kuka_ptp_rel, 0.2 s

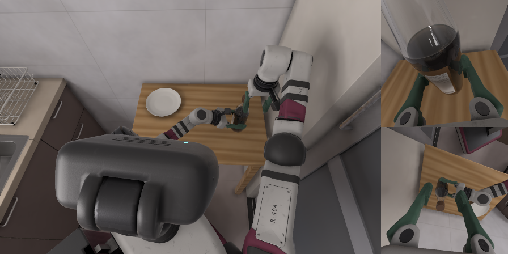R joints 96 -9 25 -161 111 166, 508 98 335, 0 0 -100, -74 67 0, 53. L joints 13 17 72 -103 38 -68, 563 170 114, 77 -52 -38, -56 -83 -1, 65. Torso joints 774. Camera 78 -76 919, 31 40 -86, 74 -67 -5

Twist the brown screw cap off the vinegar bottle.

R: PTP_REL {A1 -0.12, A2 -0.02, A3 0.31, A4 -0.04, A5 0.17, A6 0.06}
R: GRIP(52.9)
L: PTP_REL {A1 -4.10, A2 -3.68, A3 11.10, A4 -11.74, A5 1.92, A6 10.52}
L: GRIP(55.3)
